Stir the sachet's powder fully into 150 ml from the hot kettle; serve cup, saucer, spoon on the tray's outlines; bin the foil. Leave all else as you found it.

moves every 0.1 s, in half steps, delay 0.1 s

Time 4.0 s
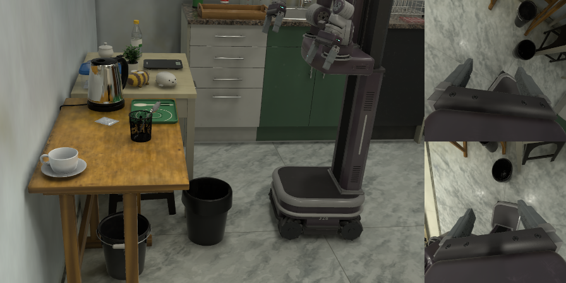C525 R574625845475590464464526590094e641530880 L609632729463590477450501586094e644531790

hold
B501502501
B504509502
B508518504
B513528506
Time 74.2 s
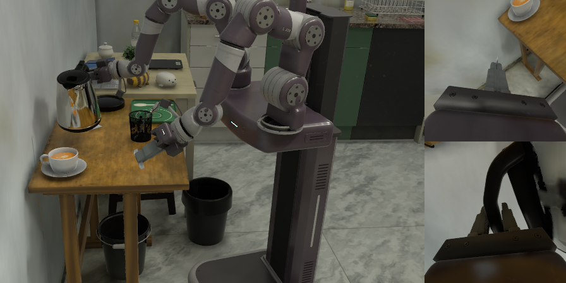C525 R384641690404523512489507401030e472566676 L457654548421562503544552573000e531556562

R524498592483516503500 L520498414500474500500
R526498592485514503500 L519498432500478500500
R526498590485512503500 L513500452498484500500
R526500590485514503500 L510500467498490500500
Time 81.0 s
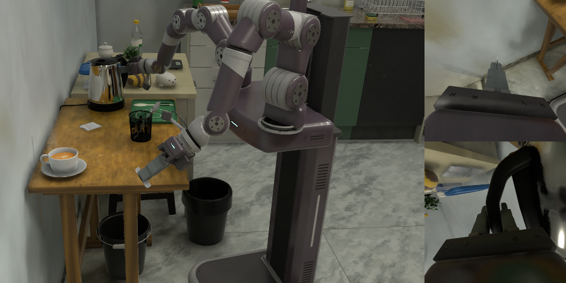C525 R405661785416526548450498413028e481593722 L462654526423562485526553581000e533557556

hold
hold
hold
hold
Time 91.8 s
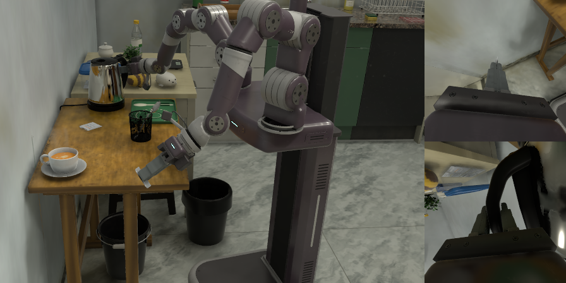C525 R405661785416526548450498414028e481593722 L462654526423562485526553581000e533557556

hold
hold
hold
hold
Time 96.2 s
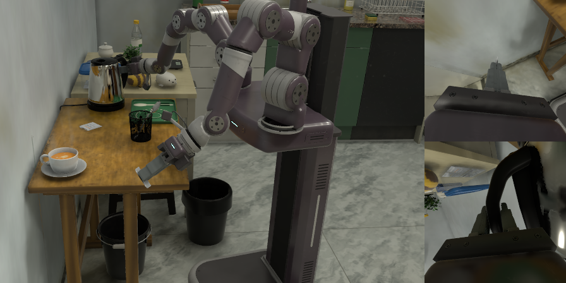C525 R405661785416526548450498414028e481593722 L462654526423562485526553581000e533557556

hold
hold
hold
hold
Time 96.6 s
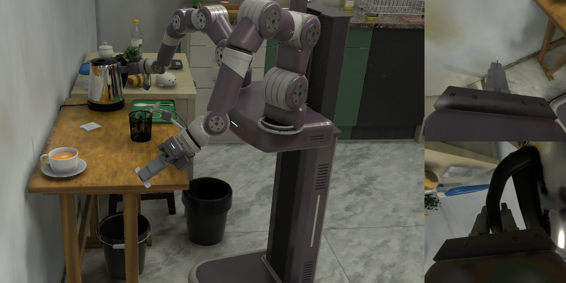C525 R405661785416526548450498414028e481593722 L462654526423562485526553581000e533557556

hold
hold
hold
hold
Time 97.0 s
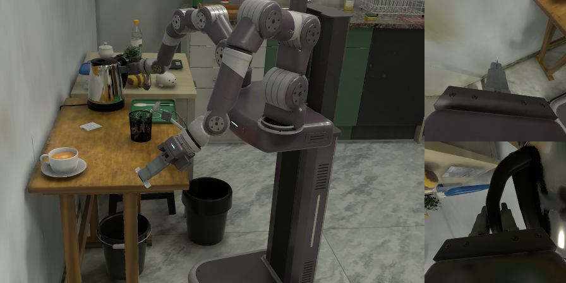C525 R405661785416526548450498414028e481593722 L462654526423562485526553581000e533557556

hold
hold
hold
hold
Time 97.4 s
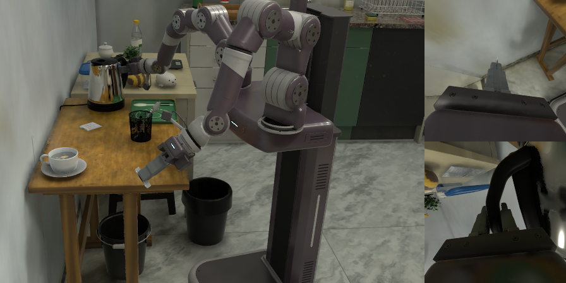C525 R405661785416526548450498414028e481593722 L462654526423562485526553581000e533557556

R500502498504498499520
hold
hold
hold
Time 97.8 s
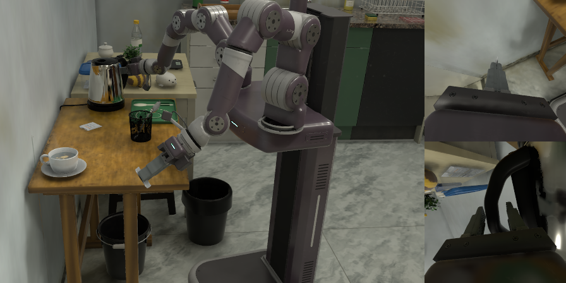C525 R404662785416526548451499413048e481593722 L462654526423562485526553581000e533557556

hold
R516494491
R535488478
R553478467
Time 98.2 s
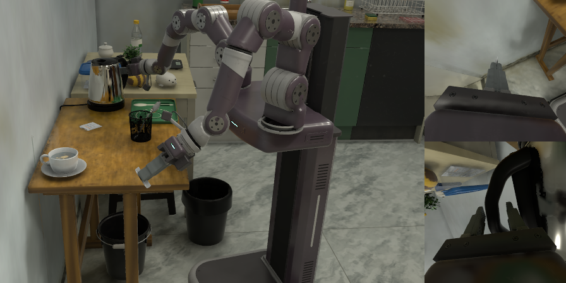C525 R406662784416526548451500413048e482591722 L462654526423562485526553581000e533557556

R565468457
R561462436499498486500
R545458413500496465500
R534460392501494451500
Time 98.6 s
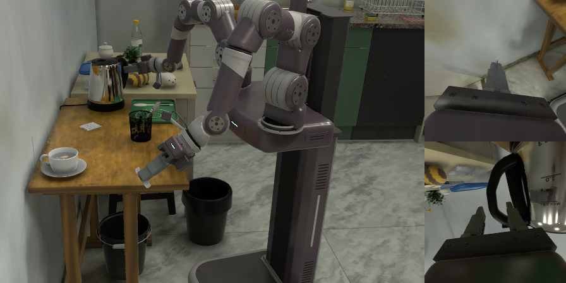C525 R419655773418532547451504413048e488574714 L462654526423562485526553581000e533557556

R532468382498490445500
R535476376496484442500
R537480377498480447500
R539482375497476449500
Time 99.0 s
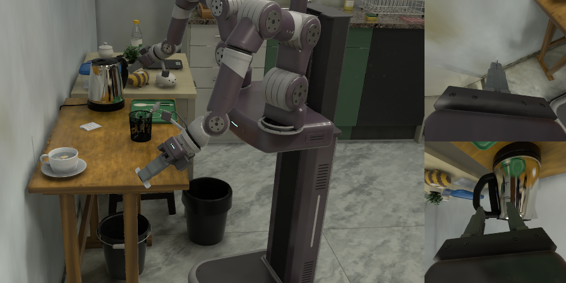C525 R425649752431558543461519410048e491557700 L462654526423562485526553581000e533557556

R538484373495472450500
R536486385494472456500
R531488400495474462500
R527490411496476469500
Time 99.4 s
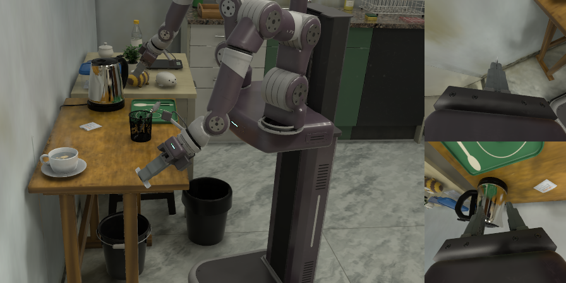C525 R433646727448580530486527405048e498544684 L462654526423562485526553581000e533557556

R522494425497478473500
R519498439496480477500
R518502446498482479500
R517502450497484481500
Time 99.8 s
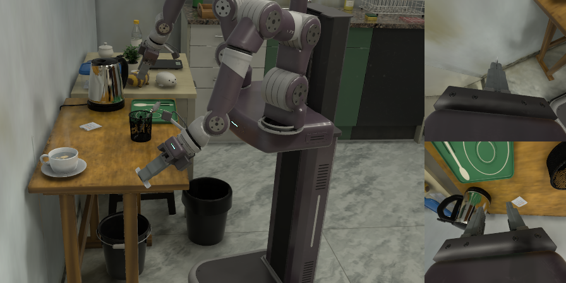C525 R438643711461589522506527404048e497535680 L462654526423562485526553581000e533557556

R518500448495484481500
R524498435495476475500
R530496412495466462500
R535496401494458454500
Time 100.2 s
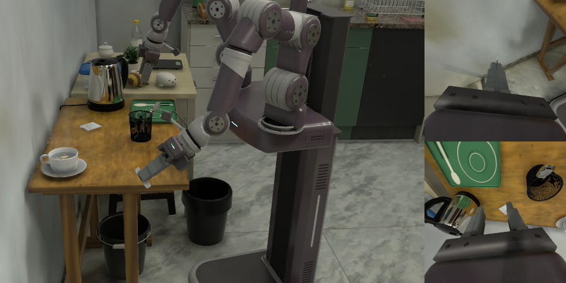C525 R442643700472595516524523406048e497533676 L462654526423562485526553581000e533557556

R536500405493456450500
R535508421492462456500
R528516438492472466500
R520514459495482481500
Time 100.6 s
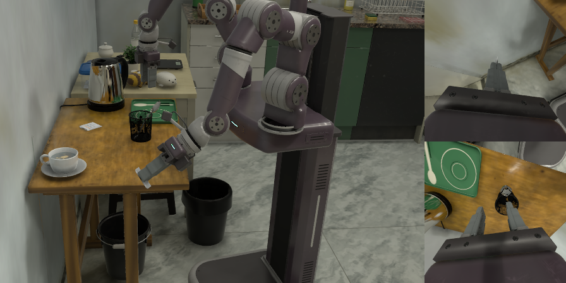C525 R449644680501600509555507417048e494534669 L462654526423562485526553581000e533557556

R510508481
R505500497498498498500
hold
hold
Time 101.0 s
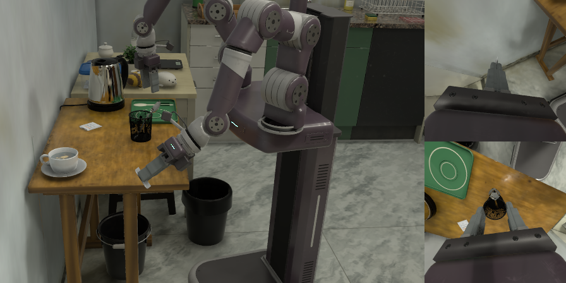C525 R451646675510599508562500422048e491535668 L462654526423562485526553581000e533557556

R504518501500502500510
R508540501500506500500
R509558504500508500500
R511564506500508502500
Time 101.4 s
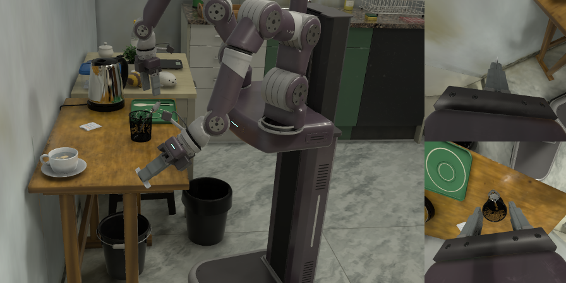C525 R452652675510599507560500420058e485538668 L462654526423562485526553581000e533557556

R509558504500506502500
R508544501
R506532501
R506522503
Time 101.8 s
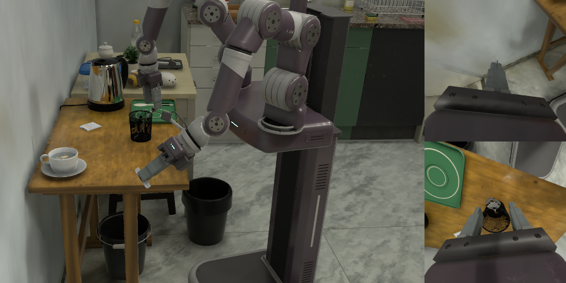C525 R454663676510599507557500418058e477543670 L462654526423562485526553581000e533557556

R504510503
R502502500
hold
hold
